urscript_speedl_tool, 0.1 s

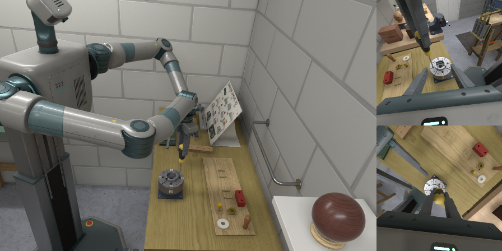R 41 790 1004, 0 100 0, 55 0 -84, 31. L 14 846 1095, -11 61 -78, -99 0 14, 75. Camera 1043, 5 54 84, 100 -8 0

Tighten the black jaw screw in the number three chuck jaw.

speedl(in_tool([0.003, -0.007, 0.002, -0.02, 0.01, -2.12]), a=5) # right
rq_move(213) # right
speedl(in_tool([0.000, 0.000, 0.000, 0.00, 0.00, 0.00]), a=5) # left
rq_move(106) # left
